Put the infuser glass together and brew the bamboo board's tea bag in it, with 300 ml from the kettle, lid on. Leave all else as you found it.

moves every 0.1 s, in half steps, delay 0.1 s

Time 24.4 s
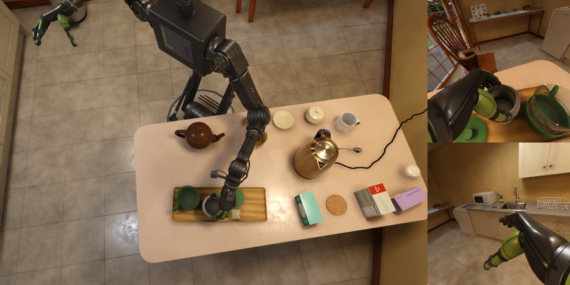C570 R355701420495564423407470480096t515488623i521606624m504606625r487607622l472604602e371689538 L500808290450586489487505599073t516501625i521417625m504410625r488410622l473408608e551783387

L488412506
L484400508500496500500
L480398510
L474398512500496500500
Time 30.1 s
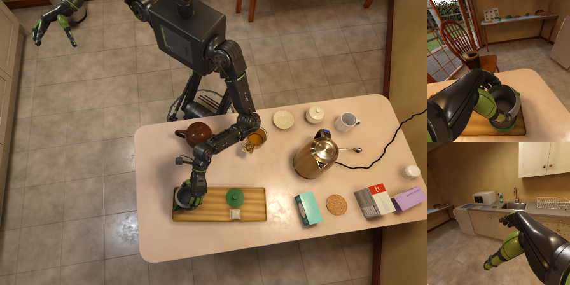C570 R355701420495564423407470480096t515488623i521606624m504606625r487607622l472604602e371689538 L471798299452585478470508595073t514501625i522417625m504410626r487410622l472410609e539786382

L500508502
L500508502
L500510502t500488501i499500500
L502508500
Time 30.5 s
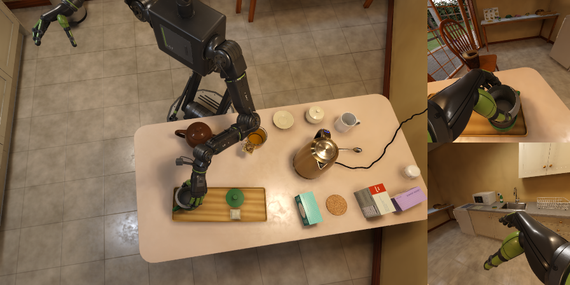C570 R355701420495564423407470480096t515488623i521606624m504606625r487607622l472604602e371689538 L470801299452585478470508595073t514501625i522417625m504410626r487410622l472410609e539786382

L502510502i499502500m501508499
L500514502
L500498500
Lt497487500i500503500m501509499
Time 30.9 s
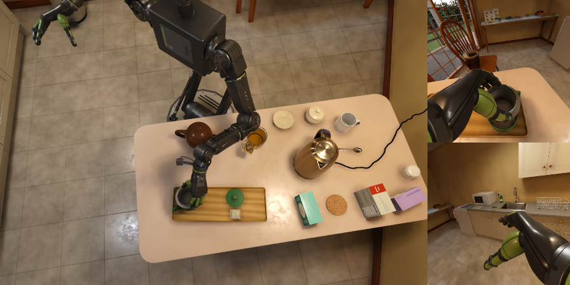C570 R355701421495564423407470480096t515488623i521606624m504606625r487607622l472604602e371689538 L471801299452585477470509595073t516501625i521417625m504410625r487410621l472410609e540787383

hold
hold
hold
L500498502500500500500
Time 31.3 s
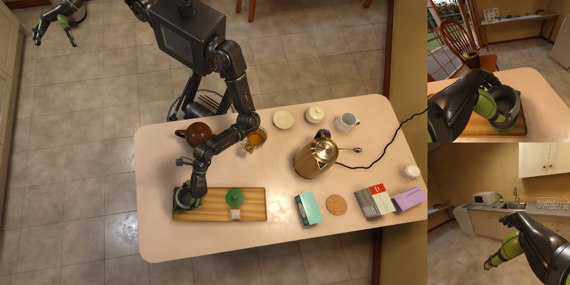C570 R355701420495564423407470480096t515488623i521606624m504606625r487607622l472604602e371689538 L471801299452585478470508595072t515501624i521418626m504410625r487410621l472410609e539787383

Lt499492501i500501500m500506500r500502500
L500498502t500499500i500501500m500501500r500501500
L502490502t500502500i500498500m500498500r500498500l500498499
L508470504t500504500i500496500m500496500r500496500l500496499
L518454504t500507500i500488500m500492500r500490500l500492497
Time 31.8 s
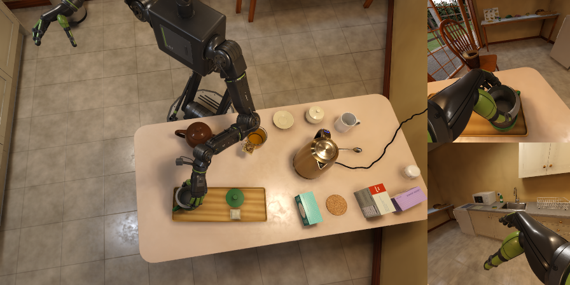C570 R355701420495564423407470480096t515488623i521606624m504606625r487607622l472604602e371689538 L471800299452585478470508595075t514503624i522417626m504408626r487409621l472410609e539787383

L532450500502502500500t501516495i500475497m500480497r500480498l499483491
L548458494502504498500t498517492i500472493m500480494r500480496l499481489
L568478484502506498500t500512495m500485495r500486495l500486491
L582502478504508500500t500504497m500494497l500493495
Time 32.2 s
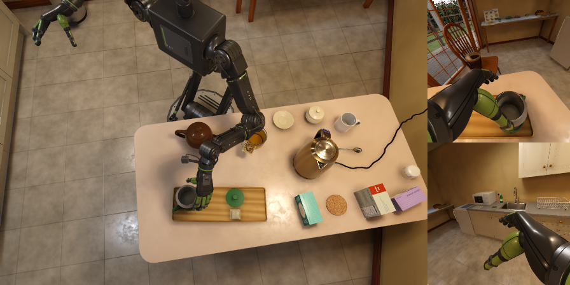C570 R355701420495564423407470480096t515488623i521606624m504606625r487607622l472604602e371689538 L479791299453586479472508596096t514520619i522390621m504388622r487388619l472391599e544782381

L592518474504510500500t501500500
L596528472502510498500
L596536472502510498500
L596540474504508498500t501500500
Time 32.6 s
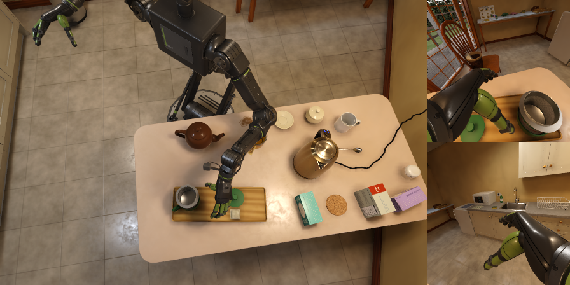C570 R355701420495564423407470480096t515488623i521606624m504606625r487607622l472604602e371689538 L499795293452586485479505598096t515521618i522385619m504385620r487385616l472388596e557777384

L594542474504508498500
L590542472502510498500
L588544472502510498500
L580546476502508498500
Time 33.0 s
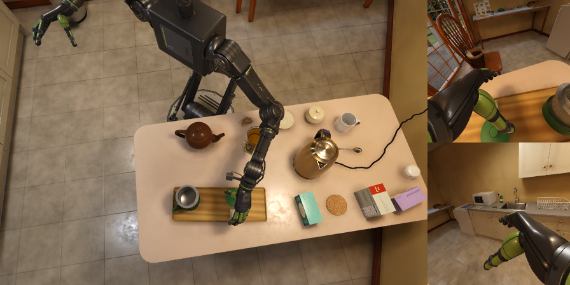C570 R356701420495564423407470480096t515488623i521606624m504606625r487607622l472604602e371689538 L519805287452587491486503599096t516521618i522385619m504385620r487385616l472388596e564772387

L560544480502506498500
L536542486
L510536492500502500500
L494526498
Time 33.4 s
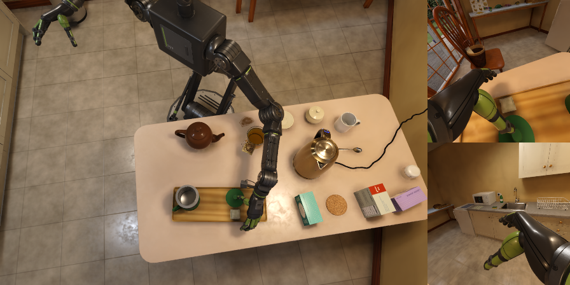C570 R356700420495564423407470480096t515488623i521606624m504606625r487607622l472604602e371689538 L531815283452587494490502599096t516521618i522385619m504385620r487385616l472388596e563771385

L494510500
L498502502500500498500
hold
hold
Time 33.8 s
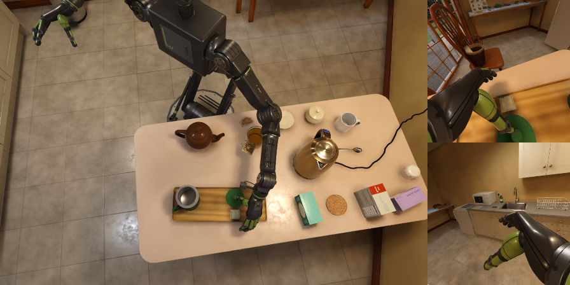C570 R356701420495564423407470480096t515488623i521606624m504606625r487607622l472604602e371689538 L530817282452587494491502600096t516521618i522385619m504385620r487385616l472388596e561773384

hold
Li500501501
Lt500497502i501504503m501502502r500515503l500505503
Lt500494503i501507504m501505503r501550496l502528510
Lt500491504i502508504m502507504r502570469l506563498
Lt500493503m502507503r503555453l507566467
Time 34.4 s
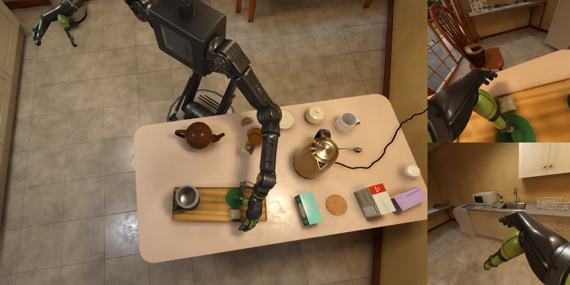C570 R356701420495564423407470480096t515488623i521606624m504606625r487607622l472604602e371689538 L530817282452587494491502600096t515519620i522388621m505387622r487405619l472397602e561773384

Lm501504502r501525457l505541454
Lt500499501i500501501r501505478l502512468
Ll500500488
Lr501499497l500499496
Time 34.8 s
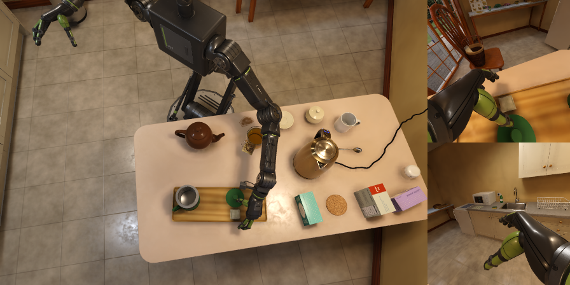C570 R356701420495564423407470480096t515488623i521606624m504606625r487607622l472604602e371689538 L530817282452587494491502600096t515512623i524394624m506393625r489460570l479461564e561773384

Lr500500498l500499497
Lt500495501i500505501m500507500
L498500502t500488501i500512501m500513500r500500499
L496504502t500488501i500514501m500513500
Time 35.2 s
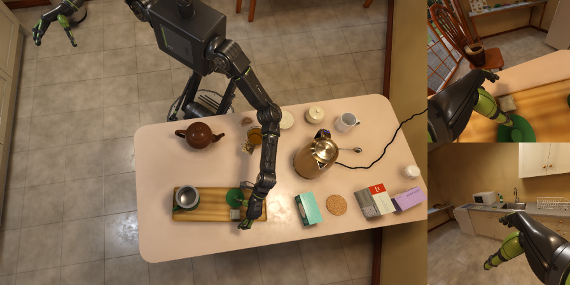C570 R356701420495564423407470480096t515488623i521606624m504606625r487607622l472604602e371689538 L530817282452587494491502600096t515509624i523398625m506397625r490460566l478461560e561773384

L494508502t500487500i500512500m500512500
L492506502t500488500i500511500m500512500
L494506502t500487500i500511500m500512500
L494506500t500487500i500511500m500512500
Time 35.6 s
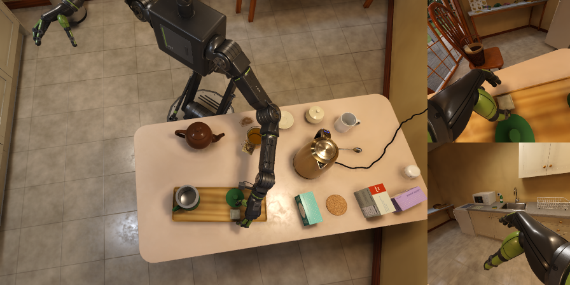C570 R356701420495564423407470480096t515488623i521606624m504606625r487607622l472604602e371689538 L528819283452587494491502600064t515493624i523414626m506414625r490460566l478461559e560773384

L494506500t500489500i500511500m500512500
L494504502t500490500i500506500m500506500
L494506502t500498500m500501500
L494506502t500499500i500504500m500503500
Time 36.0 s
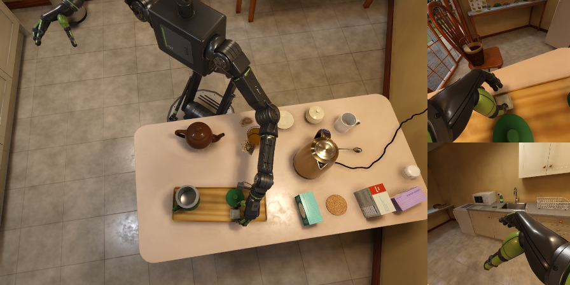C570 R356701420495564423407470480096t515488623i521606624m504606625r487607622l472604602e371689538 L527821283452587494491502600039t515479624i523426626m506426625r490460566l478461559e559774384

L494506502t500499500i500503500m500502500
L494506502t500493499i500505499m500505499r500500498l501500498
L494508502t500498500i500502500m500501500r499500500l501500500
L496506502t500493498i500504499m500503499r500500499l500500499
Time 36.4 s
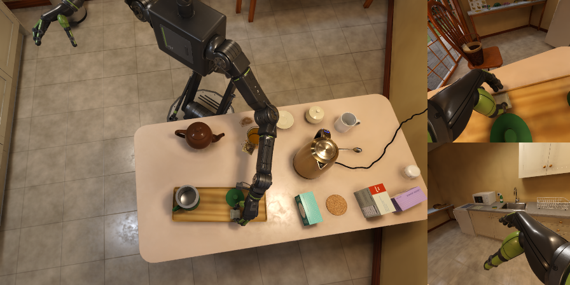C570 R356701420495564423407470480096t515488623i521606624m504606625r487607622l472604602e371689538 L526823283452587494491502600032t515476624i523430625m506429625r490460565l479461559e558775384

L496506500t500502500i500499500m500500501r500500501l500500501
L498508500
L500508502
L500506502
